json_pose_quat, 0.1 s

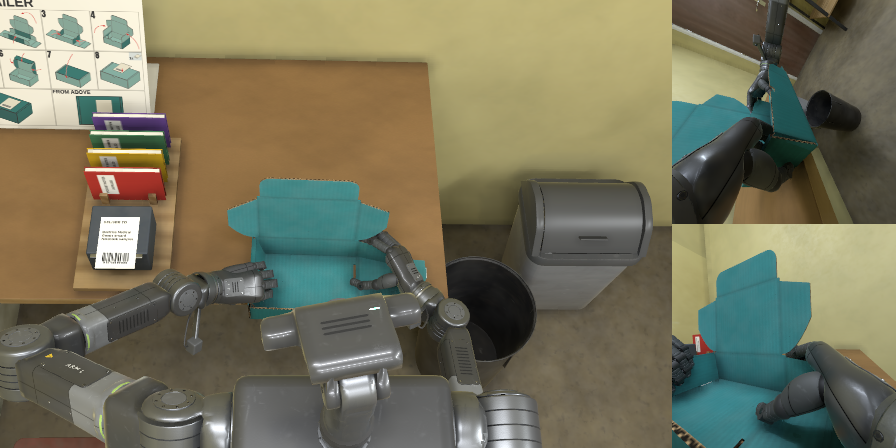R 486 -71 829, 33 81 -48, 81 2 59, 75, tips 30 7 124, 21 97 125, 4 97 125, -12 97 122, -28 96 106. L 422 148 826, 47 -12 -87, -2 99 -15, 16, tips 15 -38 122, 21 -70 125, 4 -70 124, -12 -69 121, -28 -71 109. Base. Camera -318 75 2420, 49 -5 -87, -2 -100 5
{"right": {"position": [0.486, -0.071, 0.829], "rotation": [0.112, -0.493, -0.705, -0.498], "gripper": 0.075, "thumb": [0.030, 0.007, 0.124], "index": [0.021, 0.097, 0.125], "middle": [0.004, 0.097, 0.125], "ring": [-0.012, 0.097, 0.122], "little": [-0.028, 0.096, 0.106]}, "left": {"position": [0.422, 0.148, 0.826], "rotation": [0.243, -0.028, 0.967, -0.071], "gripper": 0.016, "thumb": [0.015, -0.038, 0.122], "index": [0.021, -0.070, 0.125], "middle": [0.004, -0.070, 0.124], "ring": [-0.012, -0.069, 0.121], "little": [-0.028, -0.071, 0.109]}, "base": [0.000, 0.000, 0.000]}

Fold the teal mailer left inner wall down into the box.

{"right": {"position": [0.482, -0.070, 0.817], "rotation": [0.104, -0.491, -0.713, -0.490], "gripper": 0.094, "thumb": [0.013, -0.014, 0.120], "index": [0.021, 0.093, 0.126], "ring": [-0.012, 0.098, 0.122], "little": [-0.028, 0.098, 0.105]}, "left": {"position": [0.423, 0.148, 0.827], "rotation": [0.242, -0.041, 0.964, -0.104], "gripper": 0.000, "thumb": [0.018, -0.061, 0.113], "index": [0.021, -0.061, 0.123], "middle": [0.004, -0.061, 0.121], "ring": [-0.012, -0.065, 0.121]}}
